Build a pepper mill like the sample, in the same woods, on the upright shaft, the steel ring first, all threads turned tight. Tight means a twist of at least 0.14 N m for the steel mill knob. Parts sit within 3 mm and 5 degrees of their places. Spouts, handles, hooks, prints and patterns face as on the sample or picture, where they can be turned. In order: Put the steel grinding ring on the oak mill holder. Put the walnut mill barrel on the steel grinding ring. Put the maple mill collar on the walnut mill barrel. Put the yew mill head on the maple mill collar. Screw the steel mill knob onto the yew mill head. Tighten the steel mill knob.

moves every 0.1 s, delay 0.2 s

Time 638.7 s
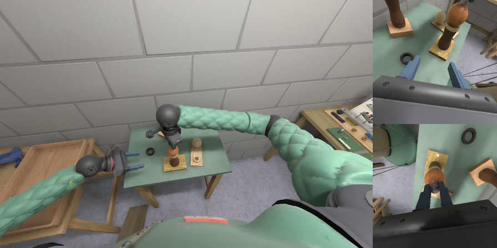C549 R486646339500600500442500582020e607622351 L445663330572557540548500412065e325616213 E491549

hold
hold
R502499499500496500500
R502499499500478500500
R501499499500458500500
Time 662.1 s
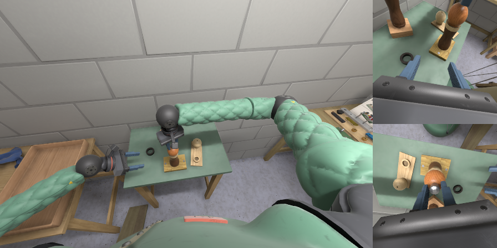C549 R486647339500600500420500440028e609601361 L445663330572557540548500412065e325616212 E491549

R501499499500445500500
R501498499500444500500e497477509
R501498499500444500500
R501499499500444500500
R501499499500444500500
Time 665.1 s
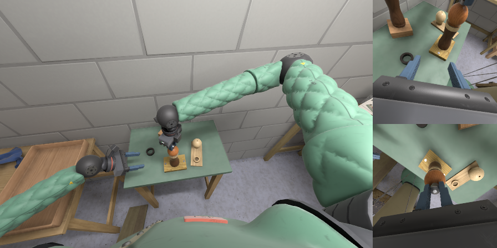C549 R486647339500600499558501582020e604565372 L446663330572557540548500412065e326616212 E491549

R501499499500555499500
R501499499500554500500e500517496
R502499499500555500500
R502499499500555500500
R501499499500556500500
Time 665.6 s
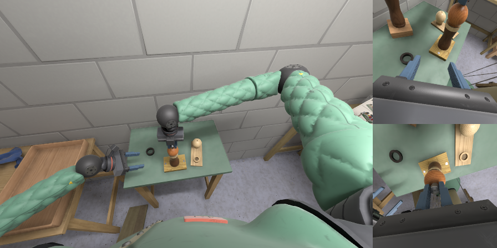C549 R486647339500600500600500494020e607574370 L445663330572557540548500412065e325616212 E491549

R501499498500554499500
R501499498500554499500e498518496
R501499499500555500500
R501499499499555500500
R501499499499554500500
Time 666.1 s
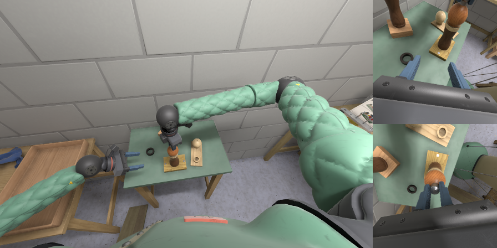C549 R486647339500600501547501412020e608585367 L445663330572557540548500412065e325616212 E491549

R501499498500556501500e501521492
R501499498500556501500
R501499499500556500500
R501499499499555500500
R501499499500555501500e500522491
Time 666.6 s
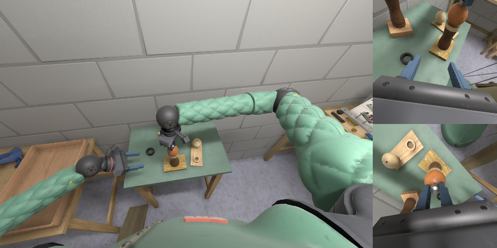C549 R486648339500600501449501414020e609596363 L445663330572557540548500412065e325616212 E491549

R501499499500555501500
R501499499500554500500
R501499499500554500500
R501500499500556501500e498523487
R501500498500551501500
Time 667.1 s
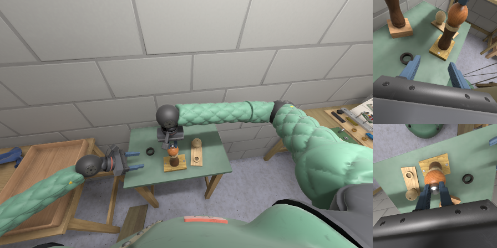C549 R486647339501600500400501498020e609609358 L445663330572557540548500412065e325616212 E491549

R501500499500533500500
R501499499500513500500
hold
hold
R501499499501499500510
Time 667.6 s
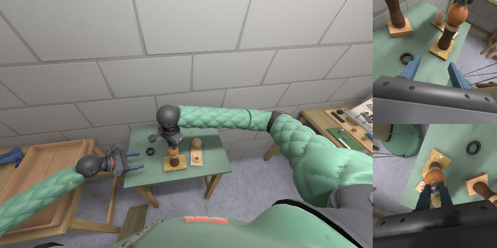C549 R486648340500600499423501564020e608618353 L445663330572557540548500412065e325616213 E491549

R501499499501499500508
hold
R501499499
R501499499500496500500
R501499499500478500500
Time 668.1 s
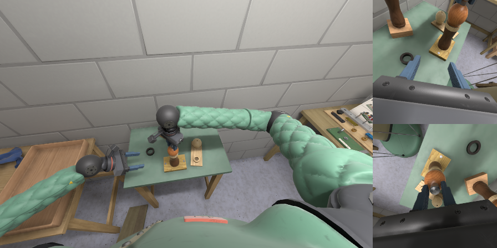C549 R486648339500600500423500563028e608618353 L445663330572557540548500412065e325616213 E491549

R502498499500457500500
R502499499500447500500e502474514
R501499499500445500500
R501498499499445500500
R501498499499445500500
